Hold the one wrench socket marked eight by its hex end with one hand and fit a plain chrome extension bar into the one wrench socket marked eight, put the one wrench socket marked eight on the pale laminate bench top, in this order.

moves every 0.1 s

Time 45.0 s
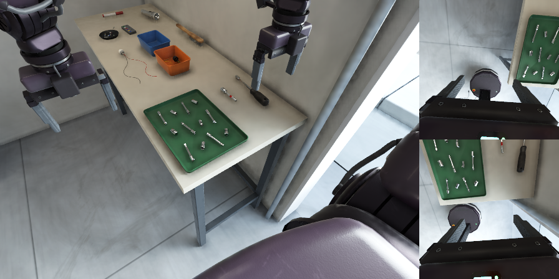C550 R539581368500600500583500556110e585508309 L431584335500600500583500556110e425513260

R500499498500500500460 L500500498500500500460
R497502499501500500460 L501504502502500500460
R493507501502501501460e493496502 L503510509505501501460e498502501
R487513504502502501460e489492502 L506518516508502502500e496505502
R483516506503503501460e488494505 L508524523512503502500e493512504
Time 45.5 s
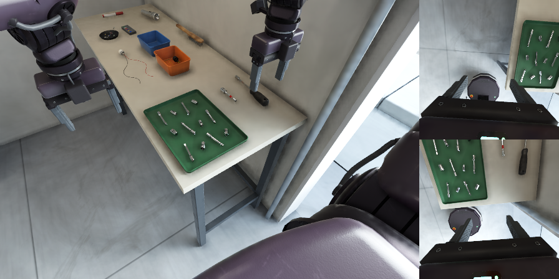C550 R535586370499600502584500554071e583506309 L433591342498600509584497554089e423514260

R481520507504503502460e491502509 L510529529515504502460e490520507
R479523508504503503464 L512532533516504503460
R477524509505503503500 L515533534517504503465
R477524509505503502500e491513518 L517534532517504503500e494532512
R477524508505503502500 L518534530517504504500e497536513
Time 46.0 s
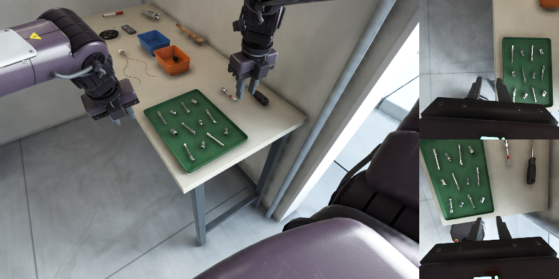C550 R523599375496599510587499549032e579510316 L441609360494592538588488545032e419527264

R477524508505503503500 L519533529517504505500e502534512
R477524508505503503500 L523533526517504505500e504537511
R477524508505504502500 L526533523517503505500e505544510
R477523509505504502500 L529532517516503506500e508546510
R477523509504503503500 L533530509515503507500e509546507
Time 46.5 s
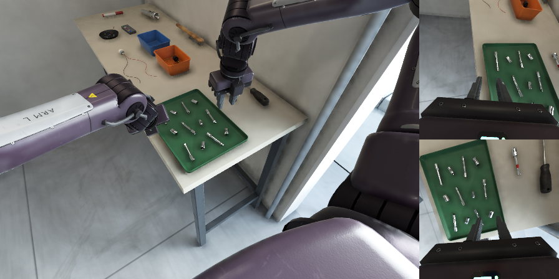C550 R510613380492598519590499543032e571514323 L455627373488576563592485535032e421548270

R477523509504503503500 L537524498512501507500e513544504
R477524508505503502500 L540518486508500508500e515539503
R477524508505503502500 L538510476505499507500e514536500
R477523508505503503500 L536505468501498506500e514536498
R479521508505503503500 L530500467499497505500e516535496
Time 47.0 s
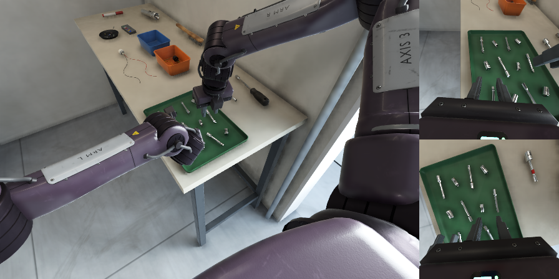C550 R497627386489596528593500537032e559520331 L476635363478568570593494535032e427569271

R482518507504503502500 L526497469498497504500e517535494
R485515506503502501500 L519495474497497504500e517531494
R488511504503501501500e492516508 L514496479497498503500e516522496
R493506501502501501500e499515506 L508497486e511513497
L503498494500499501500
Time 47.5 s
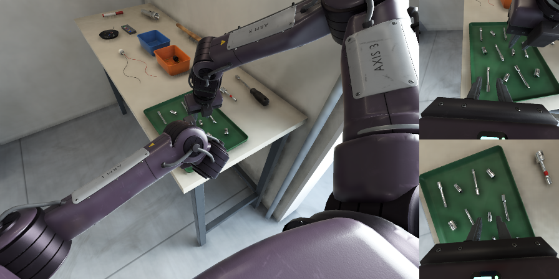C550 R491634389489594532594500534032e553527335 L484633352472569566592500539032e434584268

R500499499
hold
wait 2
R500498498 L500499498
R500497497 L500499496
hold
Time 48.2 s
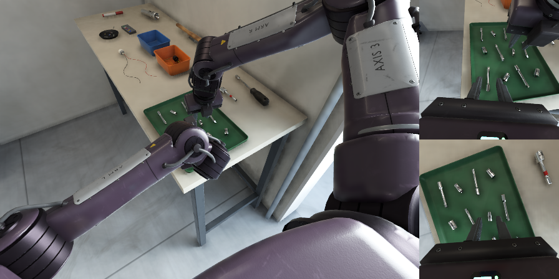C550 R491634388489594532594500534032e554527335 L484633352471569566592500539032e435584268

hold
hold
R500504500 L500503499500499500500
R500510500 L500508498500498499500
R501513500 L500512497500498499500
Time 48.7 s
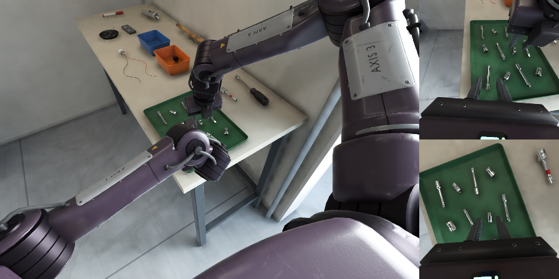C550 R491637389489594532594500534032e553528335 L484636352471570566591500541032e435585267

R501514500500499500500 L499513498500498500500
R500511499 L499512498
R500509499 L500508498
R500506499 L499506498
R500504498 L499504498
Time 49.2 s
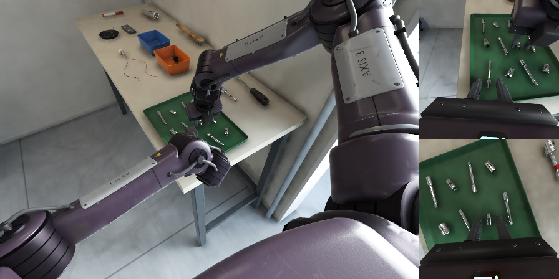C550 R491642389488594532594500535032e551531336 L484641351470570565591500542032e435586267

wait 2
L500499499
hold
R500499499500500500468 L500499499500500500468
hold
L500499498
hold
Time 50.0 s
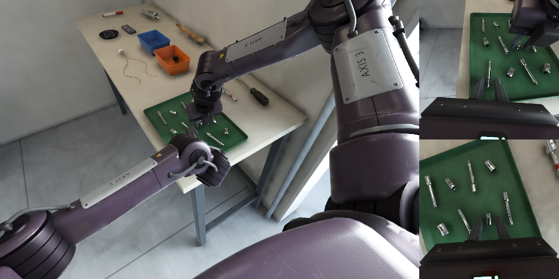C550 R491643389488594532594500535022e551531337 L484642352470570565591500542015e435585267

hold
hold
hold
hold
R499492498 L499488499
R499485498 L499478499500501500500
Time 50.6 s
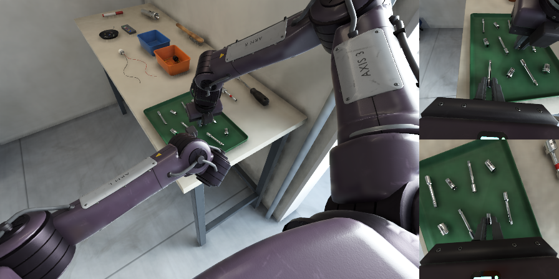C550 R491642389488594532594500535011e552531336 L484640352470570565591500542011e435586267

R500479498501499501500 L498472500500505502500
R500476497501498501500 L497472501501509505500
R499478496500495502500 L495476504501512507500
R497482495500491504500 L493482505501515508500
R497486494500490504500 L493485505501517508500
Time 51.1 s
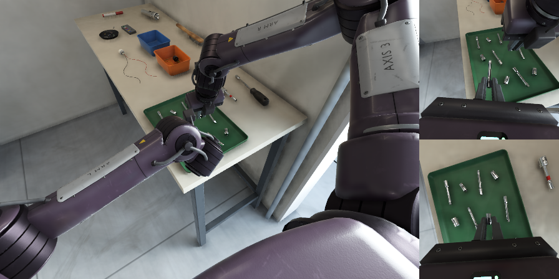C550 R490631388482593531590503542011e558526334 L482627354476566571597509524011e429580268

R498489494500490504500 L493486505501517508500
R497489494500490505500 L493486505501516508500
R498489494501490505500 L494486505501516508500
R498490493501489505500 L494485505501517508500
R498490493500490504500 L493485505501517508500e482471496
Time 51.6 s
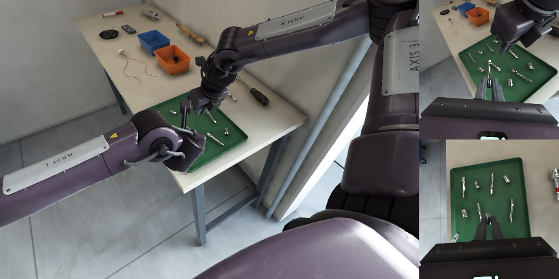C550 R489626385468591527580511560011e568526331 L478620357490562577597524493011e417566267

R497489494500490504500 L493486504501516508500
R497490494500490505500 L494486504501516508500
R498490493500490505500 L494486504501517508500
R499489493501490505500 L494486504501517508500
R498489493501490505500 L494486504501516508500
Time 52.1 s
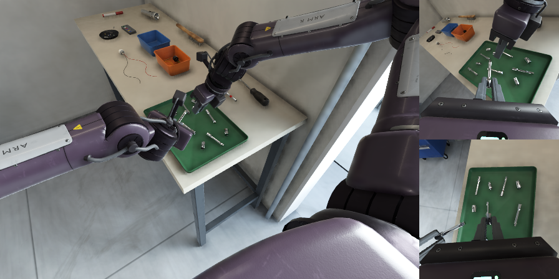C550 R488620382455587520565517574011e575527328 L475613361505561579584540464011e408553263

R498490493500490504500 L494486504501516508500
R498489494500490504500 L493487504501516508500
R498490493500490504500 L493487504501517508500e494482494
R498490493501490505500 L493486503501517509500e495483494
R498489493501490505500 L493486503501516509500e497487496
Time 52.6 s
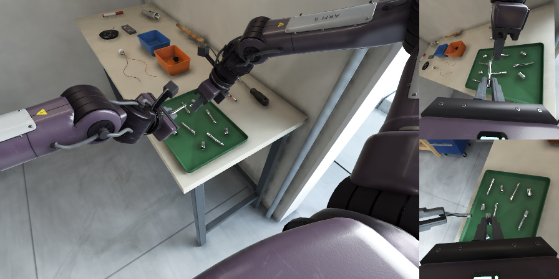C550 R487615379445583510548521585011e580528326 L472606364520562576561552441011e404544259

R498489492500490504500 L493486503501516508500e498489497
R499489493500490504500 L493487503501516508500e499489497
R499489493500490505500 L493487503501516508500e501488498
R498489493501490505500 L493486503501516508500
R498489493501490504500 L493487503500516508500
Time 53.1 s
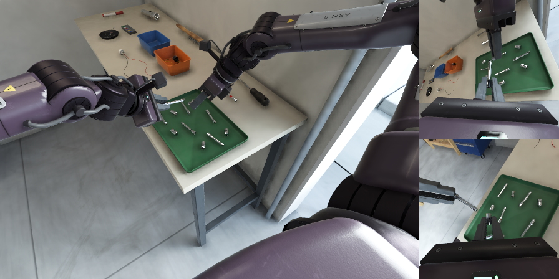C550 R486610376437578499528524593011e583529325 L468599366533565568531561427011e403537257

R499490492500489504500 L493487502500517508500
R499490492500489505500 L493487502501517508500
R499489493500490505500 L493487503501516508500
R499489493500490504500 L493487503501516508500
R499489492501490504500 L493487502501516508500
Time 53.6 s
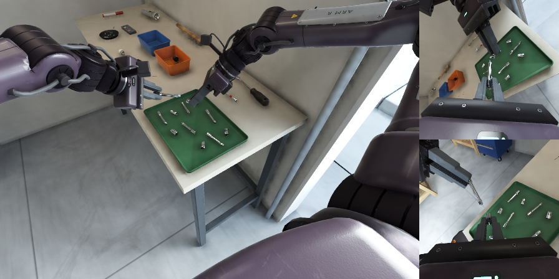C550 R485604373432572486507526596011e583528324 L464592368542571557496564423011e407531258

R499490493501491504500 L493488501501515507500
R499491493500492504500 L494490501501513507500
R499493494500493503500 L499493501501510506500
R500494495500495502500 L505497500501508504500
R500495496500496502500 L509501499
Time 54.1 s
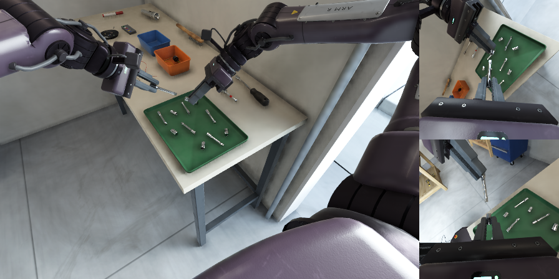C550 R485600370430568476491525596011e582528325 L463588370546575547471563428011e413526261

R500496497 L510503498500501501500
R500497497500499501500 L506502498
L501500498
hold
hold
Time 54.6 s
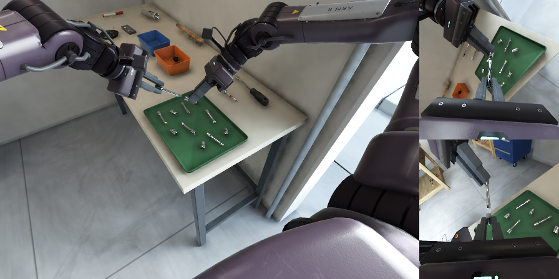C550 R485600370430566475489525596011e582528325 L466589370545576547470562428011e414527262

L502500498503502500500
L505501497505504500500
L505501497
L504501498
L504500498499499500500
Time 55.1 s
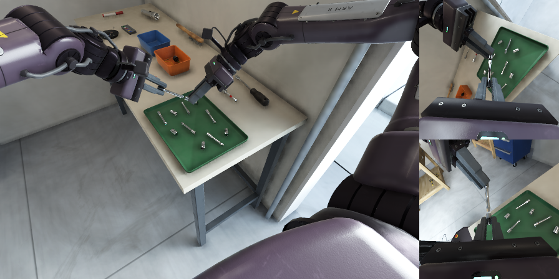C550 R485600370430567475489525596011e583528325 L468590370547574548467565432011e413528261

L504500498498499500500
L504500498498499500500
R499499498 L504501498
L504501498502501499500
L504501497504502499500
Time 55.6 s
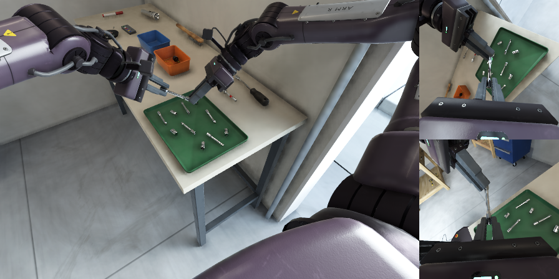C550 R485600370430567475489525596011e582528325 L469591370546575548468564430011e414528262

L505501497505503499500e498502500
L506501498504503499500
L508502498501501499500
L510503497498499499500
L510503497496499499500
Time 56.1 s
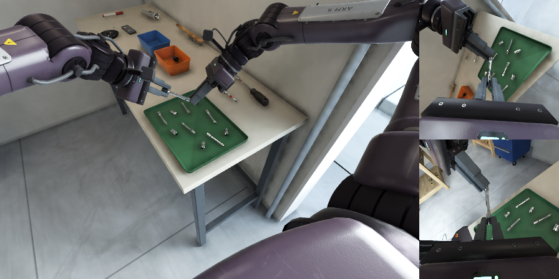C550 R486601370431567475490525596011e582528325 L470592370546573550468567433011e414527262

R496496498501499501500 L510503497497500499500
L510503497500502499500
R495495497 L508502497502503499500
R495495497 L507502496
L507502496500501499500
